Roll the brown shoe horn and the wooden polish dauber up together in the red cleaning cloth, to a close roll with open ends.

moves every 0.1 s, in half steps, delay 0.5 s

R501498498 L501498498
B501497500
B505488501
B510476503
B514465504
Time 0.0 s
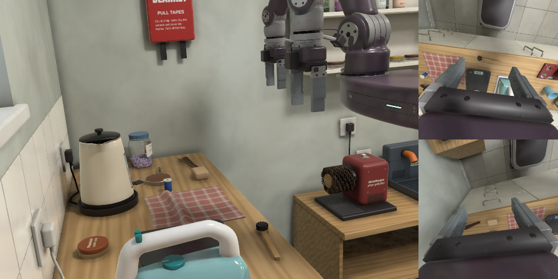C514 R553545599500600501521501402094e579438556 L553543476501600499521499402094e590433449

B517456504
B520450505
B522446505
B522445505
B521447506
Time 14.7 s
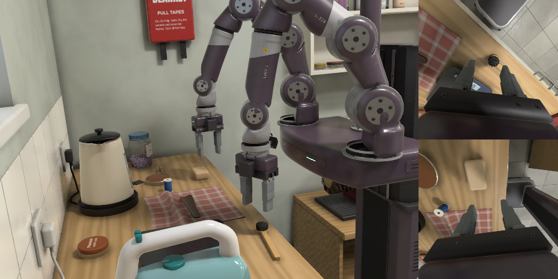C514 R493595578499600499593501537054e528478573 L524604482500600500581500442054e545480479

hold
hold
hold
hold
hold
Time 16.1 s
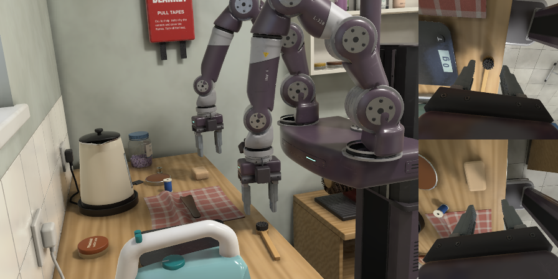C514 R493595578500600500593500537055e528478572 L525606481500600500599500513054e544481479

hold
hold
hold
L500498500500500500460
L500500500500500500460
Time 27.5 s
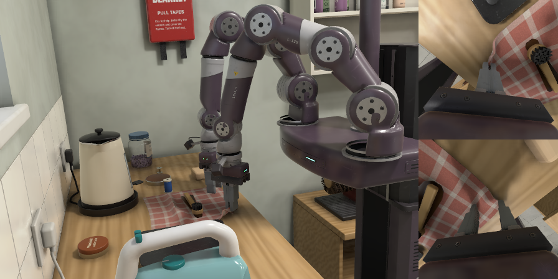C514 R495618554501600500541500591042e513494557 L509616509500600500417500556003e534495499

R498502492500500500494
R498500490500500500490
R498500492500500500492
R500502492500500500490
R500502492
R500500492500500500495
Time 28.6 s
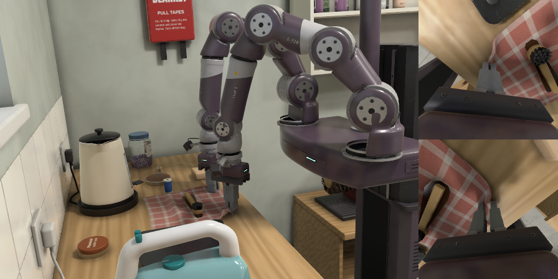C514 R494618552500600500541500591007e513494555 L509616509500600500417500556003e534495499

R501502496
hold
hold
hold
R527496510 L522500505
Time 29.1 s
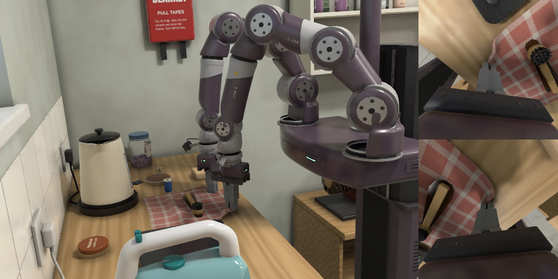C514 R494618550500600500541500591002e513494554 L509616509500600500417500556003e534495499

R552488518 L542500510
R550478519500504500500 L541492508500496500500
R532470513500508500500 L526484504500492500500
R499462504500516498500 L498472492502484500500
R468456498501524498500 L473460484502476500500
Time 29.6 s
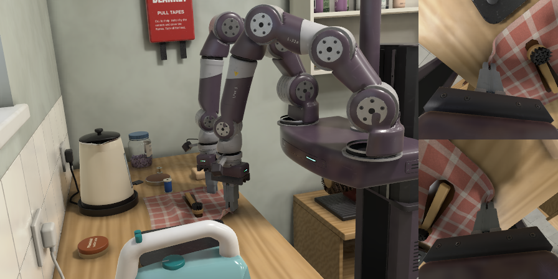C514 R495618551500600500541500591002e514494555 L510616510500600500417500556003e535495499

R452456491502532500500 L460458479500468500500
R448462488502538500500 L455464476500462500500
R443472485500546500500 L451474477500454500500
R440484484500554502500 L449486476500446498500
R440496484502558501500 L447496476500442498500
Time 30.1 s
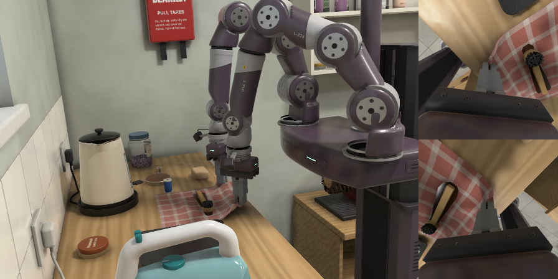C514 R499609553500600500552500586002e520486558 L513610510500600500411500546003e539490498

R443506485502560501500 L450504480498440500500
R453514487500568502500 L461512483498432500500
R467518490500578502500 L470514487498424500500
R478514493500586502500 L482512492500416500500
R486512495502590501500 L490512494500408500500
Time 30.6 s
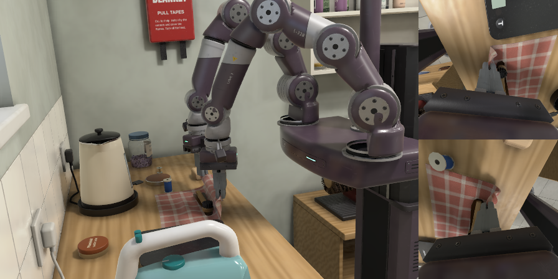C514 R483603550501600500584499554002e518486557 L498605504501600501400501502003e535490492

R493510496502592501500 L493510498500406500500
R495508495500586502500 L494508500500414500500
R497506497500554500500 L498504499498446500500
R500502500500520500500
hold
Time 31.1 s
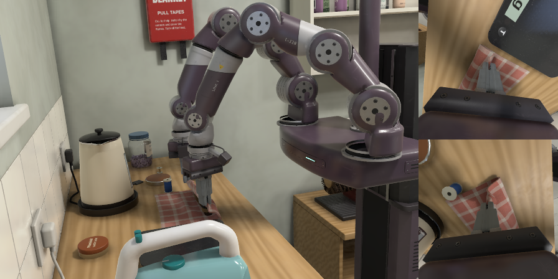C514 R474607547500600500598500482002e511492555 L490608502501600501426501433003e530495491

L504500499500500502500
R502498500
hold
R502498500500498500518 L503498497500500500517
R499498502 L501498496
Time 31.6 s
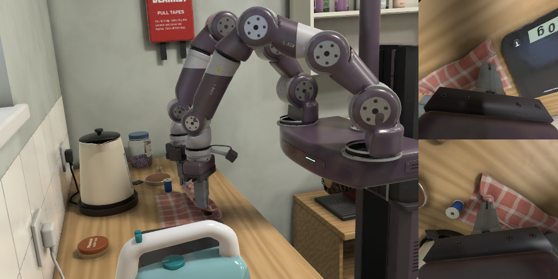C514 R473609546500600500582500443002e510493555 L489609502500600500459500409003e529496491

R495498505502500501527 L500498492500500500523
R486496510 L495496481
R477490514500500500500 L489490472
R467480516 L480482468
R460472514500500500507 L468476469498500500508
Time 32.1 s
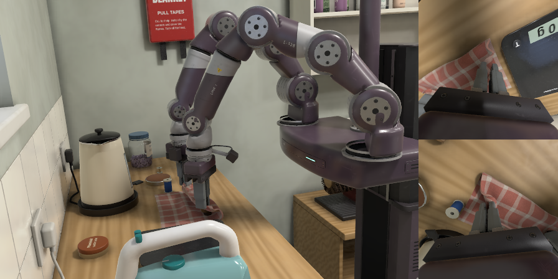C514 R473609547500600499583499444020e510493555 L489609501500600500460500409020e529496491

R449474502 L446484481
R442484490 L424496492
R436498483 L415506496
R440508484 L420508495
R465506490 L452506497
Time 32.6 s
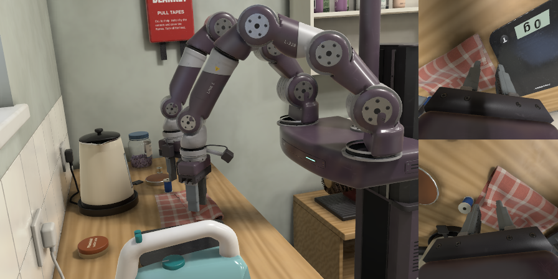C514 R465605550500600500582500443041e508494557 L484606494500600500460500409042e528495486

hold
L504496501
hold
hold
R500500498
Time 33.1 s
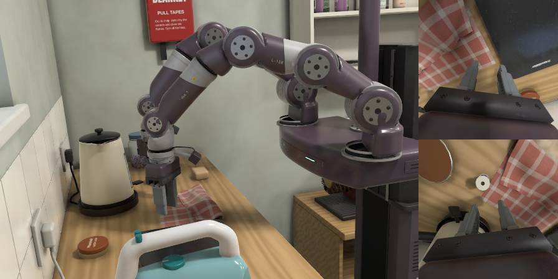C514 R450605547501600500583499444041e501501556 L464607493501600500460500409042e519508485

R500500498 L500500498
R501500498 L500500498
hold
hold
hold
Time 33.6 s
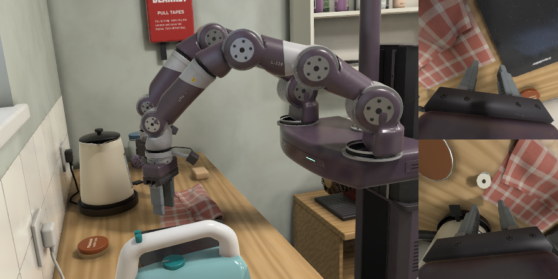C514 R450604547500600500583500444041e502501556 L464607493500600500460500409042e519508485

R509526496 L504522507
R517554492 L506544515
R517556492 L503546514
R513542495 L504538509
R509530496 L505528503
R506520499 L504518501
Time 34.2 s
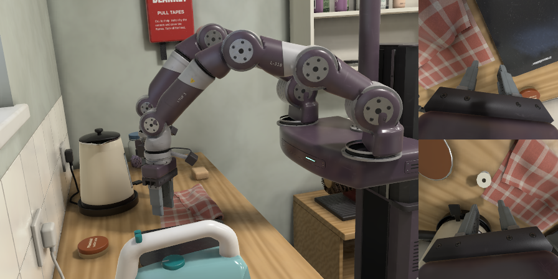C514 R450605547500600500583500443041e501502555 L464608493500600500460500409042e518509486

R504510499 L502508500
hold
hold
R506504499500498500491 L502502501500500500490
R507504496500498500490 L503504505500500500490
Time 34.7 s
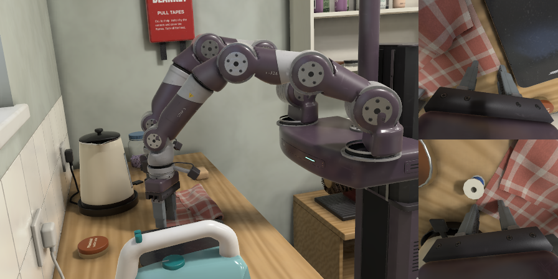C514 R453618546500600500582500443041e498508554 L464619496500600500460500409042e516516488

R509504496500500498490 L506504507500500500493
R509504496500500498490 L506504507500500500490
R511504495 L505504505500500500492
R511504495500500500490 L505504505500500498490
R511504495500500498490 L508504506
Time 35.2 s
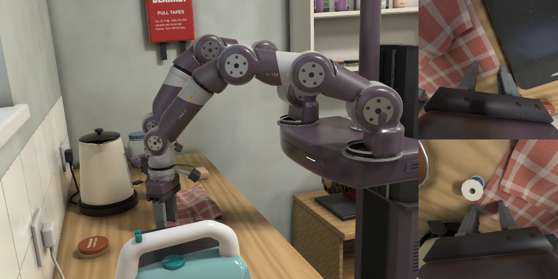C514 R453618545499600500583501444032e498508554 L464619497500600500460500409032e516516488

R509504496500500498496 L508504506500500500494
R509504496 L506504507
R512504497502500500495 L506504507
R512504497 L508504506
R511504495 L507504504
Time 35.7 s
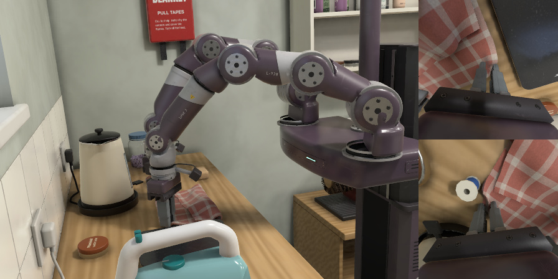C514 R455618544499600500583501444012e499508553 L465619498500600500459500409013e516516489

R510504498500500498500 L507504502
hold
L504504501
hold
R506500500 L506500500502502500500
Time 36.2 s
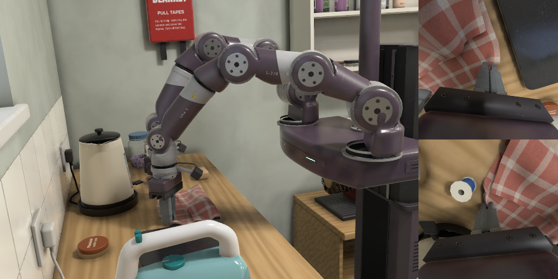C514 R456618543499600500583501444002e500507552 L466619500499600500460499409006e517515490

R511480501500496498500 L512476499502506500500
R517458504500490500500 L520452499500510500500
R524448506500484500500 L531440499500516500495
R532452506500480500500 L541442500500520498500
R537458507500476500500 L546448501500524498500
R542464510501472498500 L550456504500528500500
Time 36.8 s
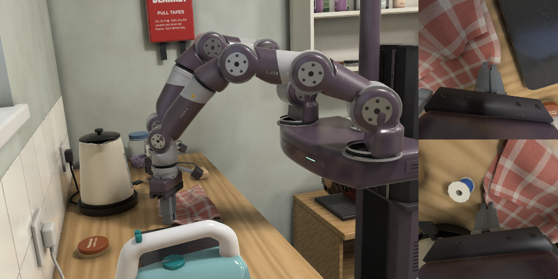C514 R457618543500600500583500444002e501506553 L466619500500600500458500409004e518513490

R547474513501466498500 L557466506500534500500
R550482512500460500500 L564476507500540498500
R553488514500458500500 L566486508498544499500
R555494513501458498500 L566494510498542499500
R555502513502462500500 L568504510500538498500
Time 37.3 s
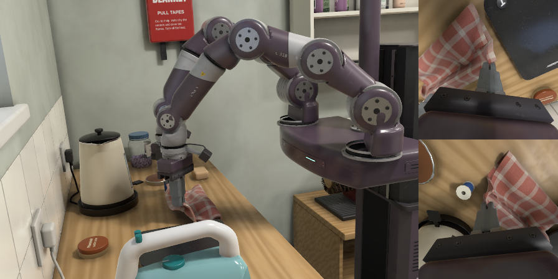C514 R464606545499600500592501460002e509494555 L476604501500600500443500418002e527498489

R552508512500464500500 L566512510500534498500
R546512511500468500500 L558518508498532499500
R540516511502468500500 L549524508498534499500
R534520512502456500500e502502500 L543528508500544498500e496502516
R532520511502440500500e494506501 L539528509500558498500e494500508
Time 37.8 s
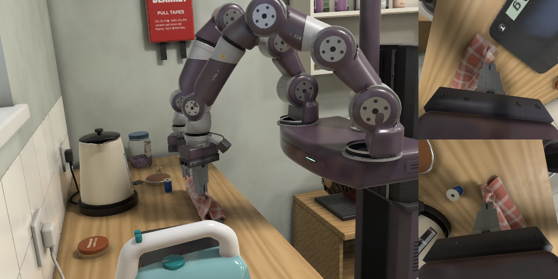C514 R478602548500600500600500496002e517487556 L492600504499600501417500444002e536489491

R525520508500424500500 L534528506498576500500
R520518507500412500500 L528526503498588500500
R517516504500408502500 L522522505498594500500
R515514501500414502500 L517520504498588500500
R510508500500446500500 L511510501498554500500
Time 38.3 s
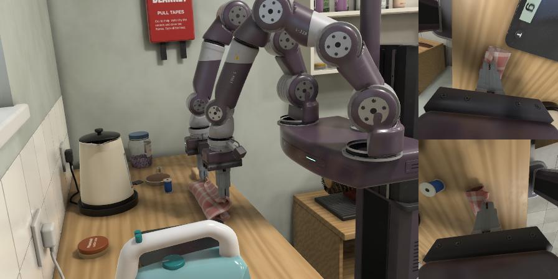C514 R489607551500600499594500533002e518487557 L505606507500600501402500478002e538488494

R504500499500482500500 L504502501500518500500
R502498500
hold
R502498500500500500500 L504500499500500500500
hold
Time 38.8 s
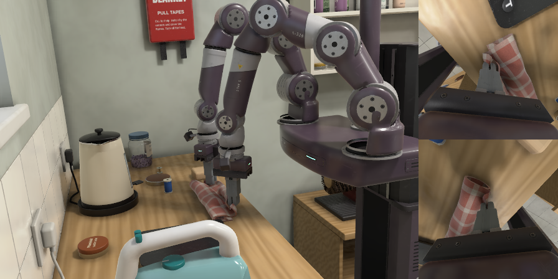C514 R494612552500600500544500590002e517489556 L511613508500600500415500553002e537491497

L504498499
L506498499
hold
hold
L502498500
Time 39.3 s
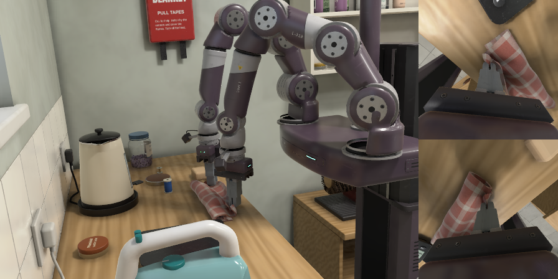C514 R494612552500600500541500591002e517489556 L511613508500600500417500556002e537491497

hold
R502498501500500500518 L504498499500500500518
R505498505 L507498496
R509496510500500500514 L514496490500500500530
R512492522 L523492484
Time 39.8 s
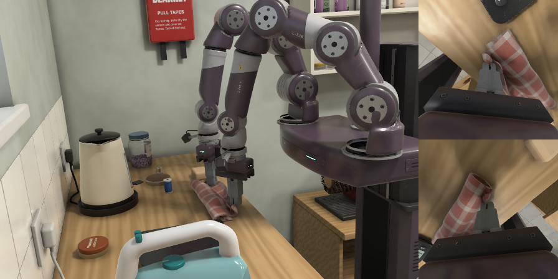C514 R494612552500600500541500591002e517489556 L512613508500600500417500556002e537491497

R515482527500500500522 L529482483500500500521
R515468527500504500500 L527468483500496500500
R505464513500518502514 L511464487500482500515
R487476489502544500500 L477476499500456500500
R471488468502564500510 L451488508500436500510
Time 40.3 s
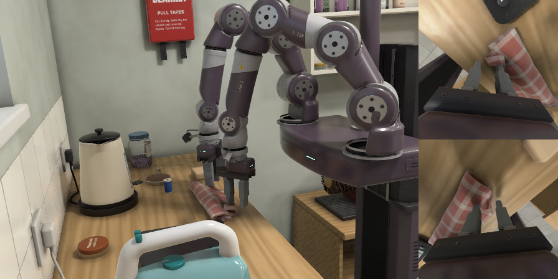C514 R495611554500600500541500591034e518488558 L513612507500600500417500556034e538490496

R463494460502572500500 L441496511500426498500
R465496459500576500510 L439496513500424500509
R467496459500576500500 L442496514500426500500
R477496466500562500500 L455494511500440502500
R490498484500530500500 L480496503500470502500
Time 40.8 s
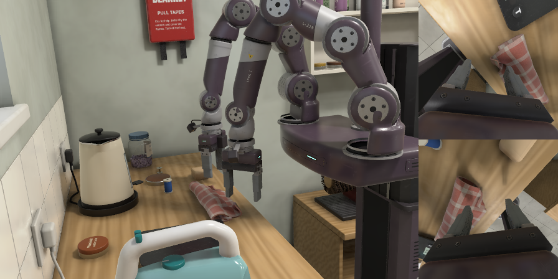C514 R495605556500600500561500579080e521484559 L514606505500600500406500535080e541486494

R499498496 L496498501500492502500
hold
hold
hold
L501498498
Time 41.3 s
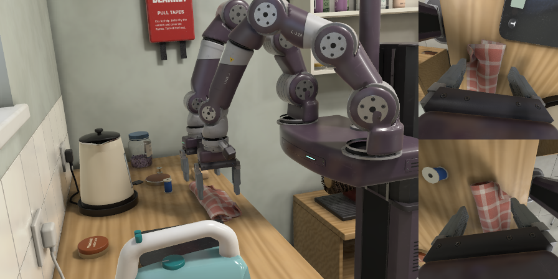C514 R485604546500600500596500528090e518486554 L499605508500600500404500474090e536490495

R504498499
L501498498
R504496499
L502498500
hold
R503500497 L500500502
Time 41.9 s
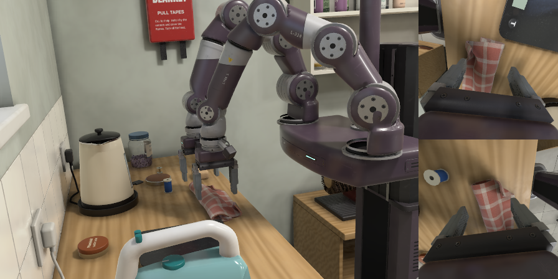C514 R486604546500600500596500528090e519486555 L499605508500600500404500473090e536490495

R510510481 L499510515
R516524463 L500522527
R513536468500502502500 L499536523
R506544484 L500544510
R505544495 L500544502
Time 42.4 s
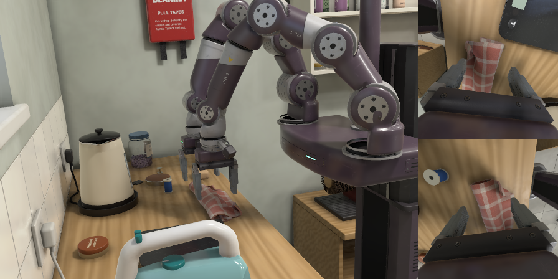C514 R486604546500600500596500528090e519486554 L498605508500600500404500473090e536490495

R502536500498500500483 L502538500502500501484
R498520499 L498522499
R495506497500500500473 L493506498500500500480
R493500496 L491498496
R493498496 L490498494
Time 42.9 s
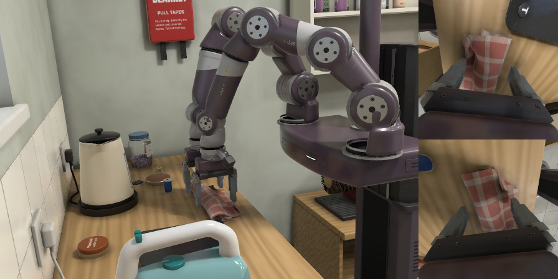C514 R488614540500600500596500527090e514493549 L498615513500600499404500473090e531498499

hold
hold
R502498500
hold
hold
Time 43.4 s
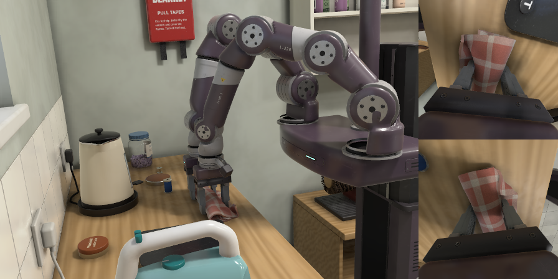C514 R486617540500600500596500527056e512496548 L496618512500600500404500473056e529501499

hold
R502498500500500500497 L502498500500500500497
hold
R502498500500500500497 L502498500500500500497
hold
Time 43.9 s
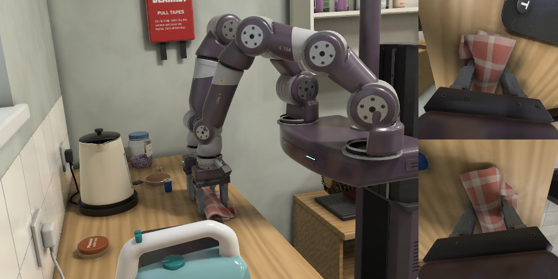C514 R486617540500600500596500527056e512496548 L495618512500600500404500473056e529501499

R502498500500500502497 L502498500500500500497
hold
R502498500500500500497 L502500500500500502497
hold
R502498500500500500497 L501498498500500500497
